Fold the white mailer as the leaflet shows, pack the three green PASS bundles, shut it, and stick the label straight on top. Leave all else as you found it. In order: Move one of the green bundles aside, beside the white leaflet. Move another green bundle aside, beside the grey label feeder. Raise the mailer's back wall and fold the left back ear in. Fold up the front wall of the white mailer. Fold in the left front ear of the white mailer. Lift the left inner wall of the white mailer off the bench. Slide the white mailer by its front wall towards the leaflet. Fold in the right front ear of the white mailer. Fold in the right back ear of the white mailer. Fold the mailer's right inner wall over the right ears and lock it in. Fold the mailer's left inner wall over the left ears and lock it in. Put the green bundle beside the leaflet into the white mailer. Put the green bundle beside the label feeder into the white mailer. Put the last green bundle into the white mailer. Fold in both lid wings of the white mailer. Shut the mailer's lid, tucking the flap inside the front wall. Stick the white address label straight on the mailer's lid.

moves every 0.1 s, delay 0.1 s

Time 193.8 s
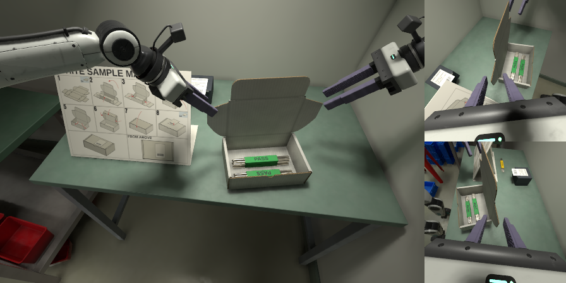C550 R580592366439577519529500596048e602562284 L498592359557577529545500411046e399535295 E502550

hold
R492510502500500500497 L508510503
R484520504 L515520507500500500497e514506508
R481524505 L518524508e519509510
R482522505500501501500 L516521508e518509509
R486516502500503501500 L513516504501498499495
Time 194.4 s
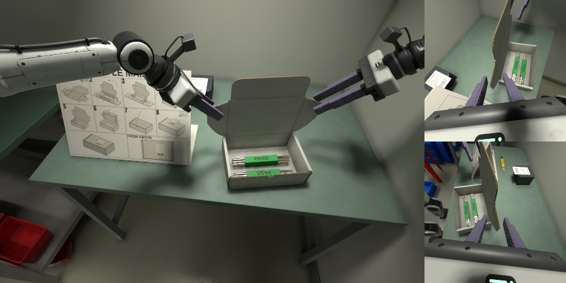C550 R575598367439577519529500596048e600566283 L504598361557577529545500411043e405537298 E502550

R491510499501505501495 L509511501501495499500
R494504496501507502500 L507505498501493498495
R496502494501508503495 L505502495501492498500
R497501494501509503500 L503501495501492498495
R498501494501511503495 L504501495502491498500
